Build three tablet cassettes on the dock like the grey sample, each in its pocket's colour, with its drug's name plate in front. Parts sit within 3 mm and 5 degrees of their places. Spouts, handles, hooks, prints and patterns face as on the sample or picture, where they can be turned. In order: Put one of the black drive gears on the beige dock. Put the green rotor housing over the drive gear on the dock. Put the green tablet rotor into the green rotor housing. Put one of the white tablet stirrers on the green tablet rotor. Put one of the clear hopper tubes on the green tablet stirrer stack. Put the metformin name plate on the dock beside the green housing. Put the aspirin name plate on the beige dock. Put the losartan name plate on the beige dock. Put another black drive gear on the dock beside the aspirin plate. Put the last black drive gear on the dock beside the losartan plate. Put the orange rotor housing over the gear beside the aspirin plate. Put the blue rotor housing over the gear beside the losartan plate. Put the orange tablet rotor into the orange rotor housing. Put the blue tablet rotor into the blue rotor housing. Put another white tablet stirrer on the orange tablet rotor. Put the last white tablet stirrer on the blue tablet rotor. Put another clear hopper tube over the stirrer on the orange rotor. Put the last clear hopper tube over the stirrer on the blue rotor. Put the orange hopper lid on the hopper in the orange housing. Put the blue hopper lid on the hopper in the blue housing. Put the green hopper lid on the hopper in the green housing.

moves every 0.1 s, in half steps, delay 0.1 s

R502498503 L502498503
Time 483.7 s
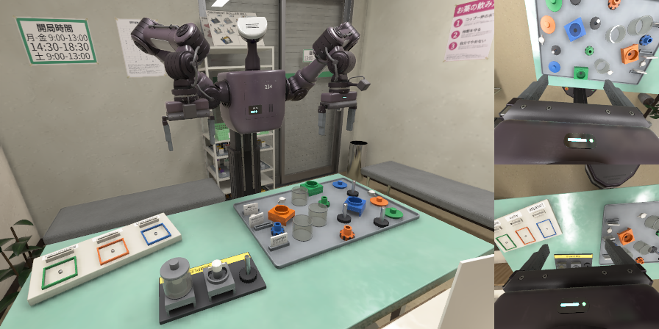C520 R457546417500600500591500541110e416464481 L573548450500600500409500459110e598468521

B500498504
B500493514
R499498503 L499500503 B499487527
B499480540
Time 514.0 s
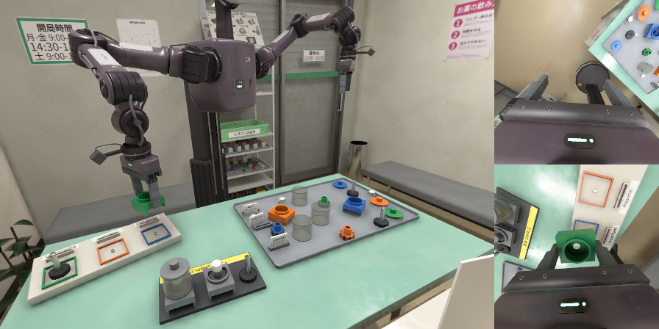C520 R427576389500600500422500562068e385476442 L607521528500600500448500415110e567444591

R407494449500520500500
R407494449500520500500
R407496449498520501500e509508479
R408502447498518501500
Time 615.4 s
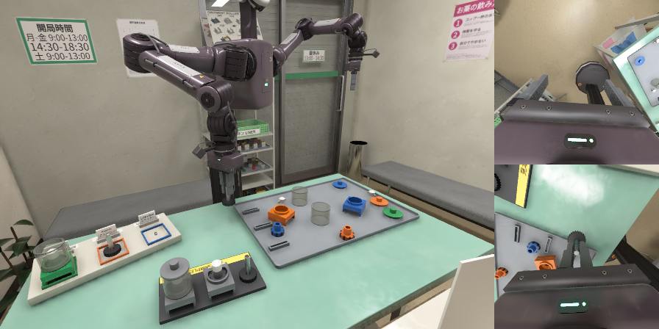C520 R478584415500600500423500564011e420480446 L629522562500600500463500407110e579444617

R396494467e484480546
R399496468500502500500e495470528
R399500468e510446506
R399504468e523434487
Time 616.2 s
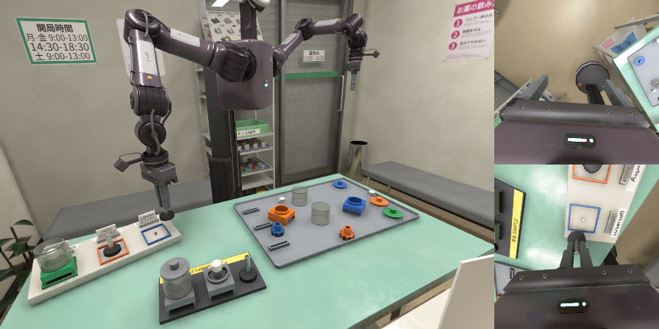C520 R431587399500600500424500565011e423463449 L629522562500600500463500407110e579444617

R473532492
R488520500
R498512504
R499504503
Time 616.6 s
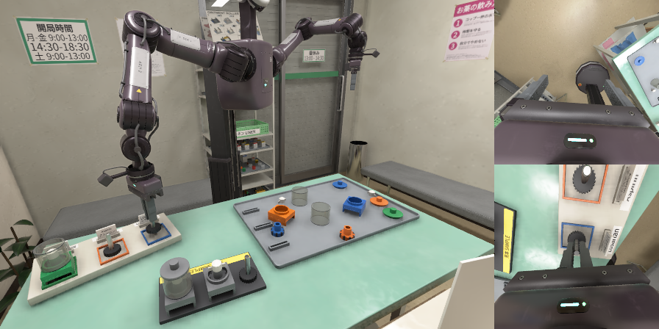C520 R426594397500600500424500565011e423467447 L629521561500600500463500407110e579444617

R499500503
R499500503
hold
hold
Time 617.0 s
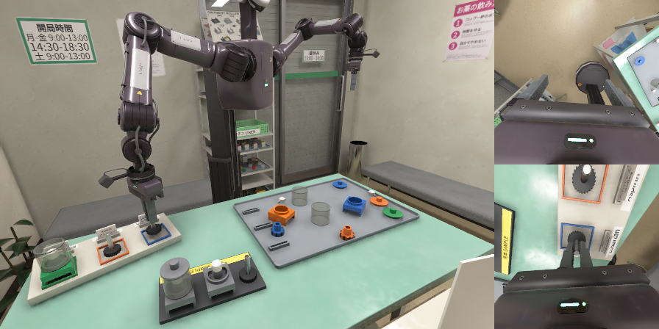C520 R426594397500600500424500565011e423467446 L629522562500600500463500407110e579444617

hold
hold
R500498504
R501496506
hold
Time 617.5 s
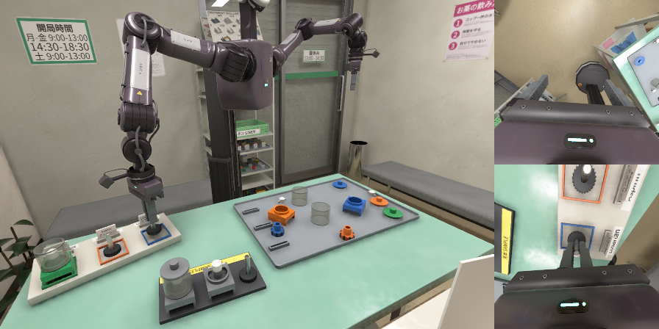C520 R426595397500600500424500565011e423467446 L629522562500600500463500407110e579444617

R499498503
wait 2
R498502501
R500506500
R501508502
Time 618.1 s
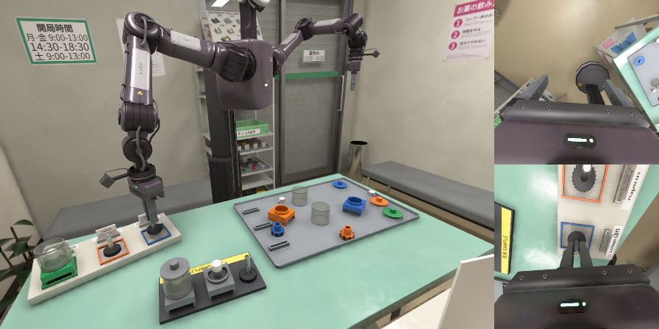C520 R426595397500600500424500566011e423467446 L629522562500600500463500407110e579444617

R499506503
R499506503
R501506502
R498506501
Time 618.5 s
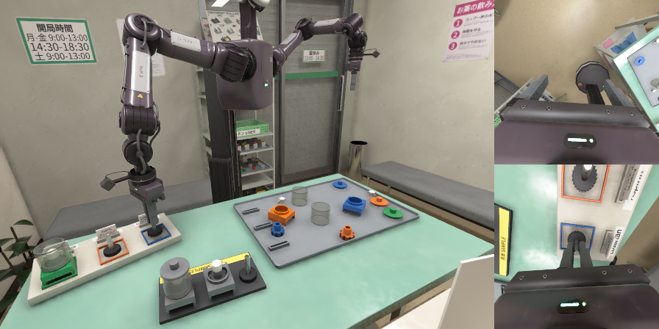C520 R427597397500600500424500565011e423468445 L629522562500600500463500407110e579444617

R498506501
R499504503
R499502503
hold
hold
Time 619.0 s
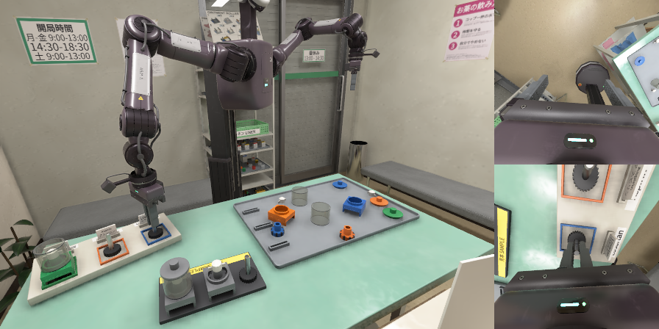C520 R427598397500600500424500566011e423469445 L629522562500600500463500407110e579444617

R498498501
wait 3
R499498503500500500540
R499498503500500500540
R499500503498500501540
R499500503498500501540
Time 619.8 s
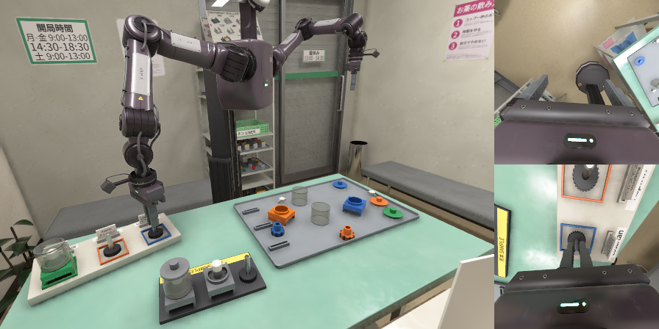C520 R427598397500600500424500565011e423469444 L629522562500600500463500407110e579444617

R498500501500500500540
R498498501500500500540
R499498503499500498540
R499498503499500498531
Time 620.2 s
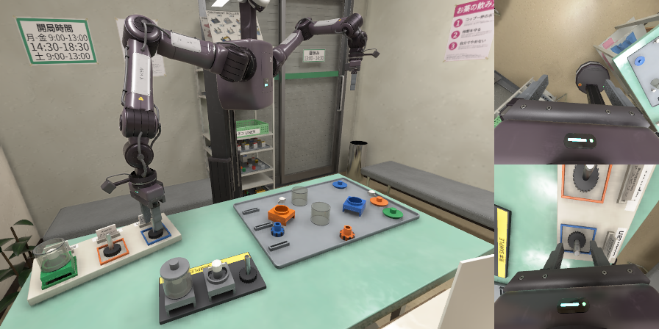C520 R427598397500600500424500565051e423469444 L629522561500600500463500407110e579444617

R498498504500500500500
hold
hold
hold
